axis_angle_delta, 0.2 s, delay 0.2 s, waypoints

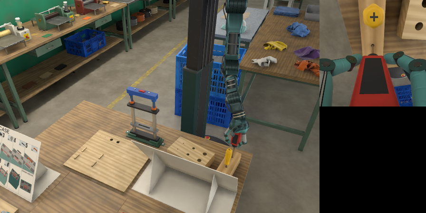R 343 -394 191, -1 0 -100, -88 47 1, 41, tips 0 -29 152, 26 15 152, -24 14 151. Base. Camera 648 -1447 1166, -49 64 -59, 80 60 -2

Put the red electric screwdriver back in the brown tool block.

position: 0.0 0.0 -2.0; gripper: 2.6; thumb: 0.1 3.8 -2.2; index: -4.0 -3.5 -3.4; middle: 3.6 -1.6 -2.4
